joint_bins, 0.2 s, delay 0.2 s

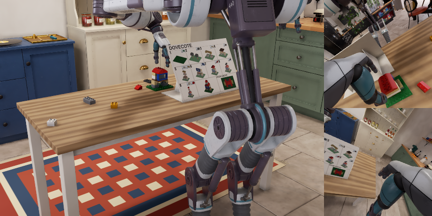R joints 39 145 -49 141 48 -4 74, 406 -489 352, 0 0 -100, 100 0 0, 119, tips 21 -14 152, 30 130 154, 6 130 155. L joints 108 31 -99 78 121 -90 -114, 685 107 144, -1 0 -100, 93 37 -1, 53, tips 22 -7 153, 22 -107 154, 9 -55 85. Torso joints 457. Base. Camera -1159 609 594, 90 -25 -35, -26 -97 0

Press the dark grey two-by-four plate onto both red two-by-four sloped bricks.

128 128 128 128 128 128 128 255 128 128 128 128 128 128 128 128 128 128 128 128 128 128 128 128 115 128 128 128 128 128 128 128 128 128 128 128 128 128
